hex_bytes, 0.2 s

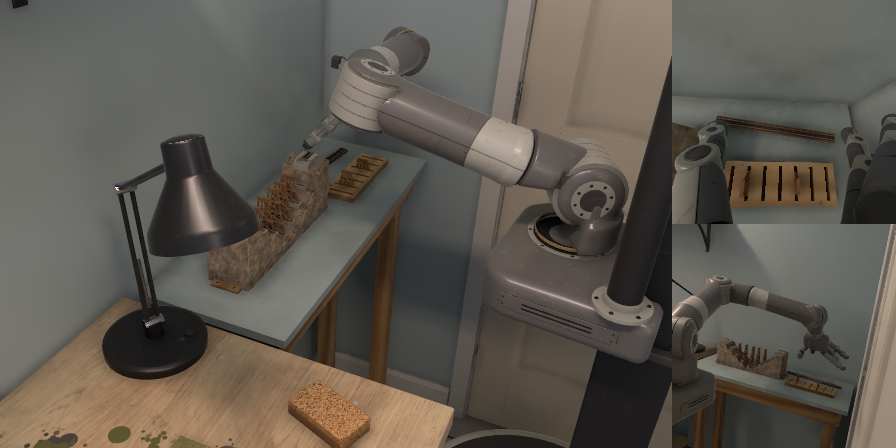R 2 701 1581, -57 76 30, 43 -3 90, 152, tips 0 -89 177, 30 123 158, 0 91 178, -30 120 161. Base. Camera 1686, 1 52 85, 100 -3 0

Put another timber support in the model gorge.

7EF7F07F37CB7F186805C80086680680080080080078D7FD800800800800800800
